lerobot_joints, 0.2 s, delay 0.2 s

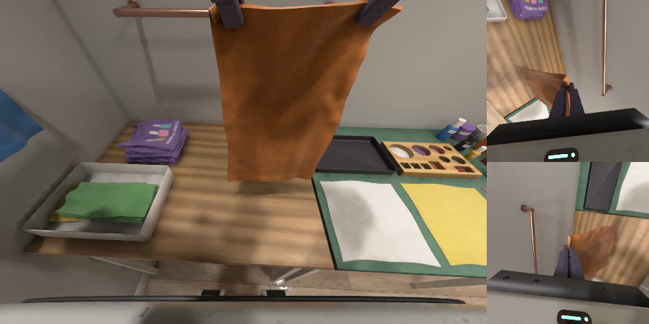R joints 129 44 -70 115 95 -102 -15, 430 -161 1246, 69 8 -72, -73 8 -68, 3. L joints 122 22 -64 106 89 -100 -14, 431 14 1245, 65 -23 -72, 72 -9 68, 8. Torso joints 315. Base. Head 0 50. Camera 147 0 1279, 64 0 -77, 0 -100 0
{"right_j1.pos": 128.9, "right_j2.pos": 44.5, "right_j3.pos": -70.1, "right_j4.pos": 114.9, "right_j5.pos": 95.5, "right_j6.pos": -102.3, "right_j7.pos": -14.6, "right_grip.pos": 2, "left_j1.pos": 121.8, "left_j2.pos": 22.3, "left_j3.pos": -64.1, "left_j4.pos": 106.0, "left_j5.pos": 88.6, "left_j6.pos": -100.5, "left_j7.pos": -13.8, "left_grip.pos": 7, "t1.pos": 314.5, "forward.pos": 0.0, "left.pos": 0.0, "turn_left.pos": 0.0, "pan.pos": 0.1, "tilt.pos": 50.0}

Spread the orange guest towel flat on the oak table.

{"right_j1.pos": 127.1, "right_j2.pos": 43.3, "right_j3.pos": -71.3, "right_j4.pos": 114.7, "right_j5.pos": 91.7, "right_j6.pos": -99.9, "right_j7.pos": -15.1, "right_grip.pos": 0, "left_j1.pos": 120.4, "left_j2.pos": 23.7, "left_j3.pos": -65.4, "left_j4.pos": 106.3, "left_j5.pos": 85.5, "left_j6.pos": -99.4, "left_j7.pos": -14.9, "left_grip.pos": 5, "t1.pos": 314.6, "forward.pos": 0.0, "left.pos": 0.0, "turn_left.pos": 0.0, "pan.pos": 0.1, "tilt.pos": 49.9}
